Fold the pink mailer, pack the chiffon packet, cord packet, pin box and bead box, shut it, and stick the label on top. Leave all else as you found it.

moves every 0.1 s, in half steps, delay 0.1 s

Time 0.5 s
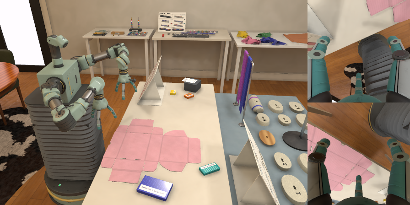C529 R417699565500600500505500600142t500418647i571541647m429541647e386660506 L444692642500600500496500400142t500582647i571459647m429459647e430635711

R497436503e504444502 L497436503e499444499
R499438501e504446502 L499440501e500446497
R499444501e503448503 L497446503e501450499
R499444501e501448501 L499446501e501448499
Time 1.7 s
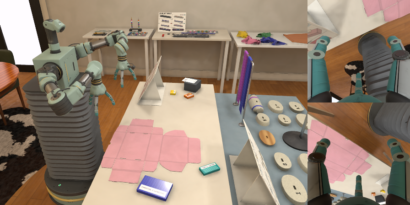C529 R417677565500600500505500600142t500418647i571541647m429541647e386638506 L444670642500600500496500400142t500582647i571459647m429459647e430612711

hold
hold
hold
L500498503499496499500
L500498503499490499500
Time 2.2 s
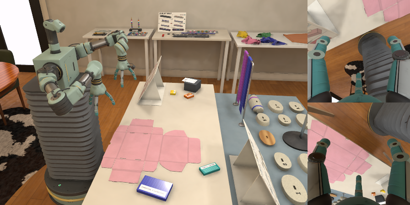C529 R417676565500600500505500600142t500418647i571541647m429541647e386637506 L444670642500600500496500400142t500582647i571459647m429459647e429612711

L500498503499484499500
L503498503500478497500
L503500503499472496500
L504500504499464496500
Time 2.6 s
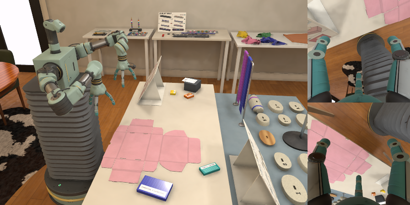C529 R417676565500600500505500600142t500418647i571541647m429541647e386637506 L444670642501600500503500400142t500582647i571459647m429459647e430612711

L504500504496458496500e504518504
L506500503496452496500
L506500503496448496500
L507500505495442494500
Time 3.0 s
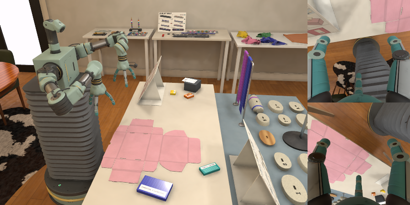C529 R417676565500600500505500600142t500418647i571541647m429541647e386637506 L445670642504600499526498404142t500582647i571459647m429459647e430614712

L508500506495438494500e504524504
L510500505493432493500e504526507
L511502506492428494500e506530503
L513500505490424492500
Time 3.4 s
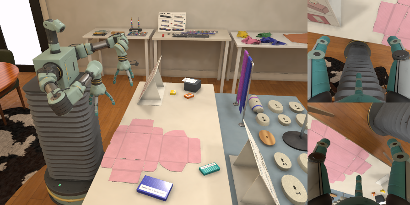C529 R417676565500600500505500600142t500418647i571541647m429541647e386637506 L447671643507600498558494419142t500582647i571459647m429459647e430618713

L512500508488420492500
L512498508486418494500
L512498508483416494500
L514498506483414494500
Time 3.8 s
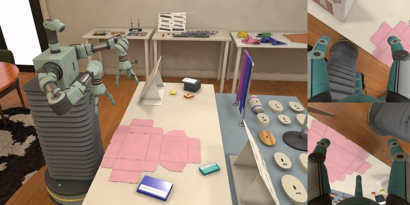C529 R417676565500600500505500600142t500418647i571541647m429541647e386637505 L450671644513599496588486454142t500582647i571459647m429459647e431622715

L515498508480412493500
L515498511479410495500
L515498511478410496500
L515498511478410496500
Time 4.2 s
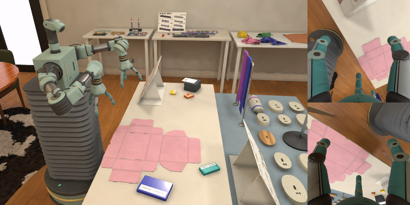C529 R417676565500600500505500600142t500418647i571541647m429541647e386637505 L453671644520598494598481505142t500582647i571459647m429459647e431626716

L515496511478412496500
L515496511475412496500
L515496511473416497500
L512498510473418497500e498524510
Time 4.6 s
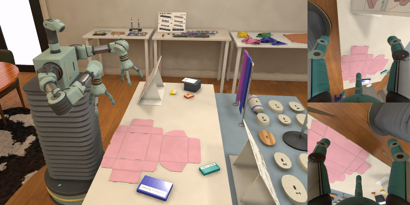C529 R417676565500600500505500600142t500418647i571541647m429541647e386637505 L456671646526596492581483556142t500582647i571459647m429459647e431631718

L514496512473422497500e498520507
L511494512475424499500e498514507
L511494512475428499500
L511496512475434499500
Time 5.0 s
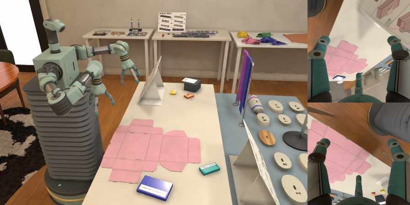C529 R417676565500600500505500600142t500418647i571541647m429541647e386637505 L459671647531595490546494589142t500582647i571459647m429459647e431635720

L511496512477440499500
L509496510477446499500
L507496510480450499500e498514504
L505496509480456499500e497510508
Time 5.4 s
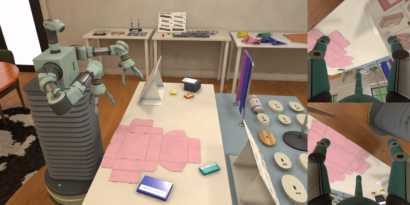C529 R417676565500600500505500600142t500418647i571541647m429541647e386637505 L461670649535593490510507599142t500582647i571459647m429459647e430638721

L505496509484462501500e498506504
L504496507487470501500
L503498506492478500500
L500496506493484498500
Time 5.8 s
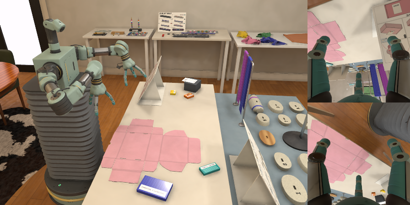C529 R417676565500600500505500600142t500418647i571541647m429541647e386637505 L463670650538592489486517598142t500582647i571459647m429459647e430640722

hold
L498496504497496500500
hold
hold
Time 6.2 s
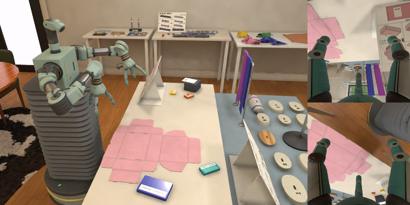C529 R417676565500600500505500600142t500418647i571541647m429541647e386637505 L463670651539591489480520596142t500582647i571459647m429459647e430640722

hold
hold
hold
L496496504
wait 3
